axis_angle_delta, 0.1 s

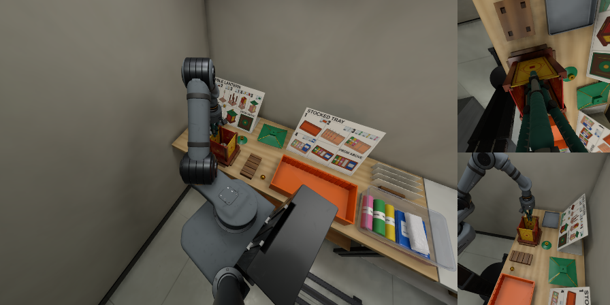R 466 -291 165, 0 0 -100, 67 -74 0, 7. Camera -13 116 882, 37 -42 -83, -75 -67 0

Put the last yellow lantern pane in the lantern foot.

position: 0.0 0.0 -0.1; rotation: -0.87 0.38 0.30 0.1; gripper: 2.6
